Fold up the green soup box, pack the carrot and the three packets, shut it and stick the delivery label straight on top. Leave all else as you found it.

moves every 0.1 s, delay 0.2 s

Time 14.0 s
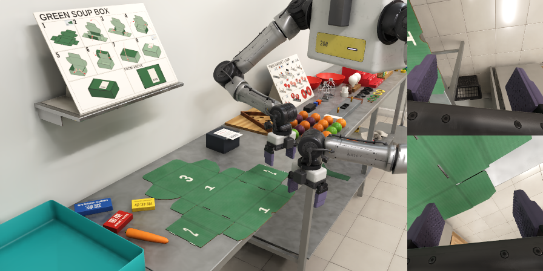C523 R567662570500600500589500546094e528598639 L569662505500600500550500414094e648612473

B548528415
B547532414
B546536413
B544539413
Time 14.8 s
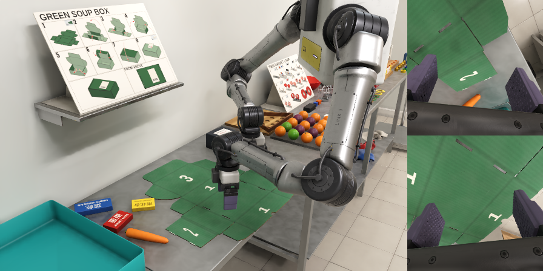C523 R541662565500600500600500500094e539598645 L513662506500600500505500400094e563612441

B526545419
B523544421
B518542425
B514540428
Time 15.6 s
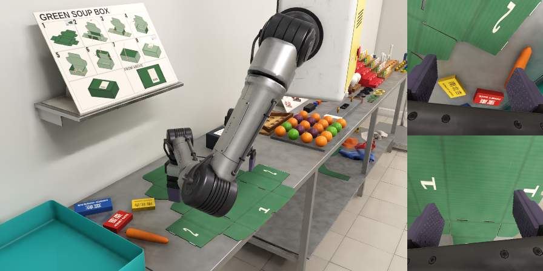C523 R531662558500600500590500457094e564598631 L481662517500600500461500408094e498612437

B502524453
B501521459
B501517465
B500514471
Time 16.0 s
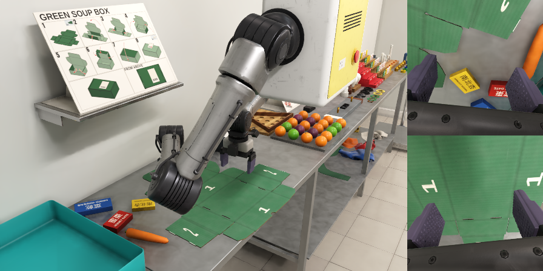C523 R532662556500600500583500444094e574599624 L476662522500600500449500414094e482612441

B500510478
B500507485
B499504492
hold
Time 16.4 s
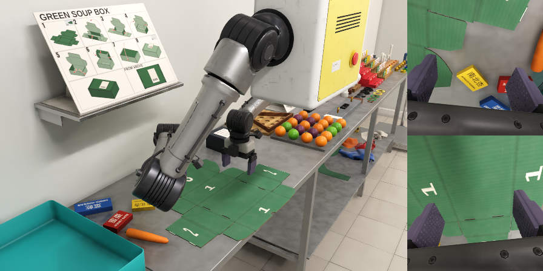C523 R533662555500600500579500439094e580599620 L474662526500600500442500418094e475612444

hold
hold
hold
hold
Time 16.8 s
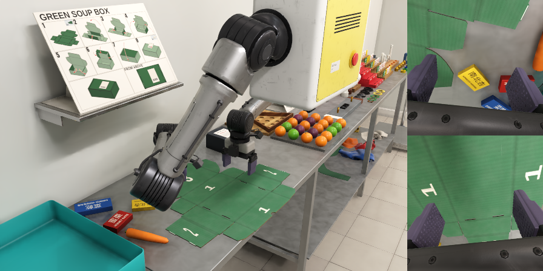C523 R533662555500600500579500438094e580599619 L474662526500600500442500418094e474612444

R500507500 L500506500500500500485
R500514500 L500513501500500500471
R501518500 L501516501
R501517500 L501516501500501500460
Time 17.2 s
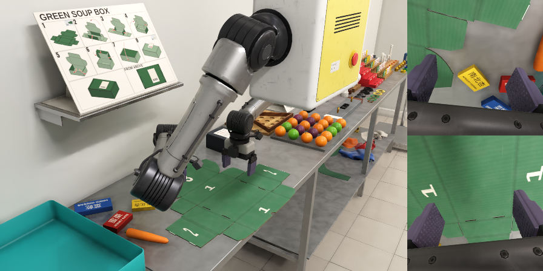C523 R533666555500600500579500438094e580599618 L475666526500600500442500418092e475613444

R501517500500501500500 L500515501500501500463
R501517500 L499515501500501500460
R501517500 L499516501500500500466
R500517500 L500516502500500500461
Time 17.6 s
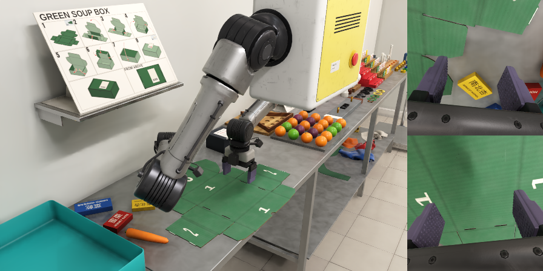C523 R533674555501600500578500438094e581602616 L475673526500600500441500419055e477614445

R501518500 L501515501
R501517500 L500515501500501500467
R501517500500501501500 L500515501
R500517500 L500516501500500500476
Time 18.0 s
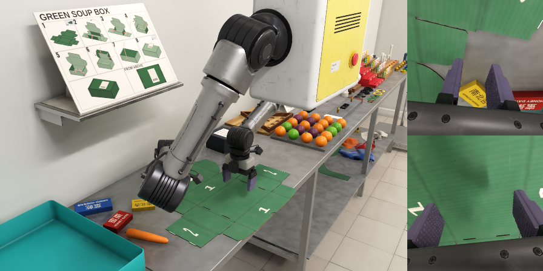C523 R534680555501600500578500438094e582604614 L475678527500600500441500419024e478616447

R501517501 L501523501500500500500
R500516500 L500527500
R501513500 L500520500
R500510500 L500510500
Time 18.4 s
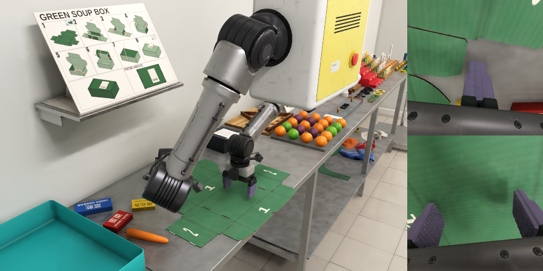C523 R534687555500600500578500437094e583607611 L475688527500600500441500420000e481617449

R500509501 L500504500
R500508500 L500503500
hold
hold
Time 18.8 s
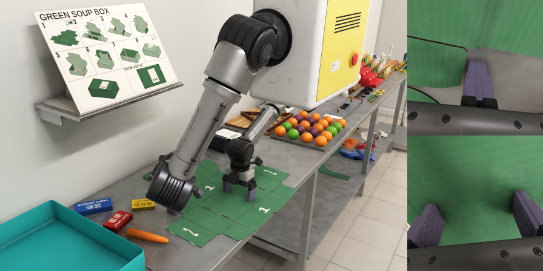C523 R534690555500600500578500437094e583608610 L475691527500600500441500420000e482618450

L500502499
L500504499
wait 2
R499509499 L503503504
R498510497 L507501508
L509494510500500499500
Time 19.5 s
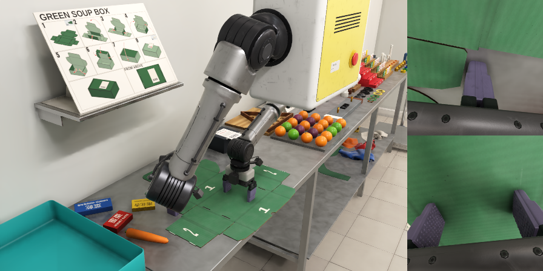C523 R534690555500600500578500437094e583608610 L475691527500600500441499419000e482618451

L506486507499500497500
L507484508496500491500
L508485508492500486500
L509486508490500483500
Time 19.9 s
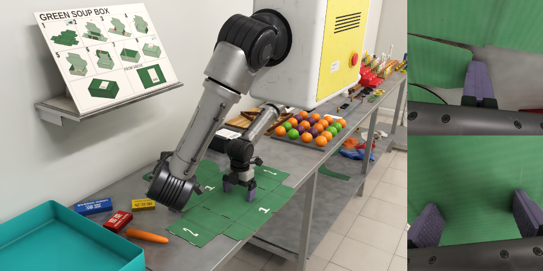C523 R534690555500600500578500437094e583608610 L476687529504600495440498420000e481618453

R498511497 L509486508490499483500
L511482510492499487500
L514478514495499492500e496498517
L517479518
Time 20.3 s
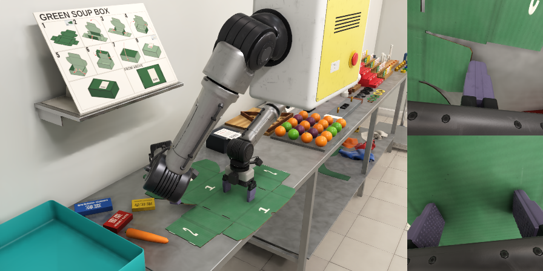C523 R534690555500600500578500437094e582608610 L478680532525595481440499420000e478617462

L520484522
L522492525503500502500
L523499527506500504500
L522508525510499507500
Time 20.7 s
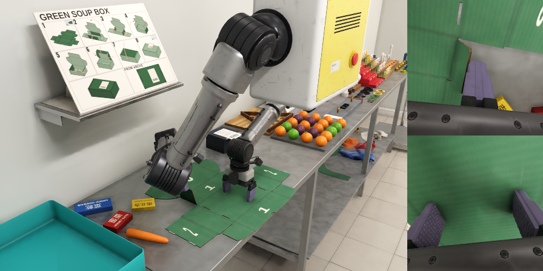C523 R534690555500600500578500437094e582608609 L486674542526594481440500420000e480618469

L520516523515499509500
L515522518517499509500
L510525512517498508500
L505525505514498505500
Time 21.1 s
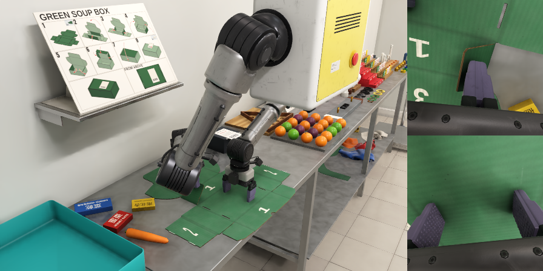C523 R534690555500600500578500437094e582608609 L495681553514599502441510420000e487621471

L501523500509499502500
L498515498504500501500
hold
hold
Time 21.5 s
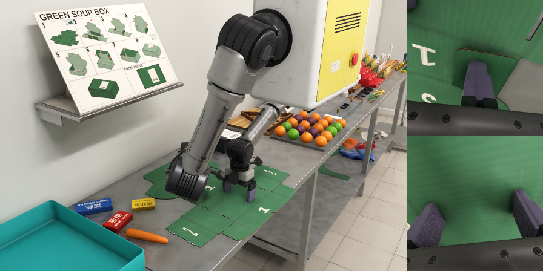C523 R534690555500600500578500437094e582608609 L497688554511599513441517421000e491623468

L501481491497502502500
L505463482495504504500
L507465467494504505500
L508480454493502506500e493496468
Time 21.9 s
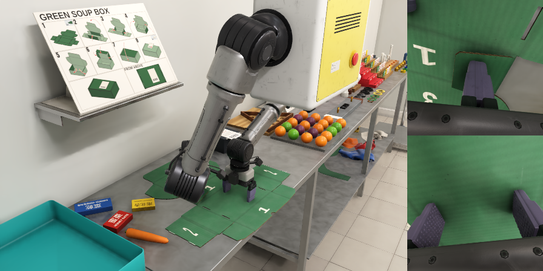C523 R534690555500600500578500437094e582608609 L498679550507599509438512422000e489623465

L511492446493501505500e496496461
L512498445495501504500e500495459
L515504445496501502500e503494457
L517508447498501501500
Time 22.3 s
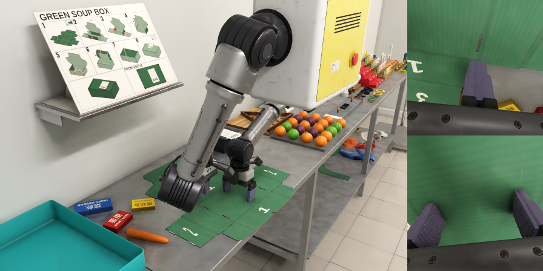C523 R534690555500600500578500437094e582608609 L503676531501600502436502423000e488621450

L519511449
L520512449499501500500
L519512450499502500500
L519514452
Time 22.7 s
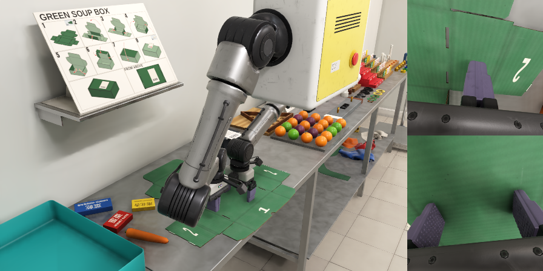C523 R534690555500600500578500437094e582608609 L511680510500600500435500424000e491617432

L516521459500501500500
L512526469500501500500e505494484
L505521482
L501512494
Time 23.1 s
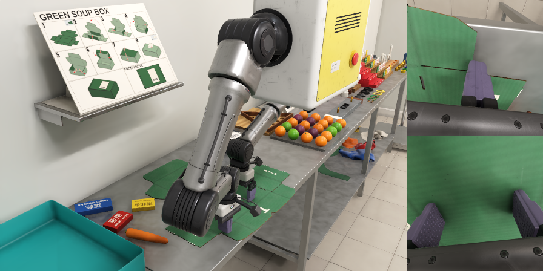C523 R534690555500600500578500437094e582608609 L519688494500600500434500425000e494613420

R499510498 L503505503
R499510499 L506501507
L508494509501500500500
L507486508502500501500
